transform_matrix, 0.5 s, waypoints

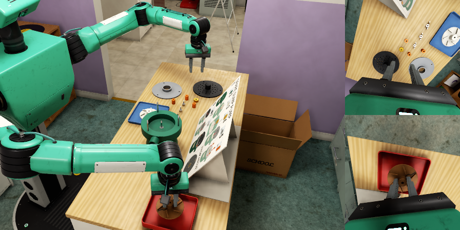R 765 -139 70, 1 0 -100, -86 -51 -1, 23. L 582 498 181, 0 0 -100, -87 -49 0, 42. Base. Camera 1014 -631 873, -34 70 -63, 90 45 1
right matrix: 0.507 -0.862 0.010 0.765 -0.862 -0.507 0.002 -0.139 0.004 -0.010 -1.000 0.070; gripper: 0.023
left matrix: 0.490 -0.872 -0.002 0.582 -0.872 -0.490 0.002 0.498 -0.003 0.001 -1.000 0.181; gripper: 0.042
base: 0.000 0.000 0.000

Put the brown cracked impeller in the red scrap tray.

right matrix: 0.507 -0.862 0.009 0.764 -0.862 -0.507 0.001 -0.138 0.004 -0.008 -1.000 0.028; gripper: 0.000
left matrix: 0.490 -0.872 -0.002 0.582 -0.872 -0.490 0.003 0.498 -0.004 0.001 -1.000 0.181
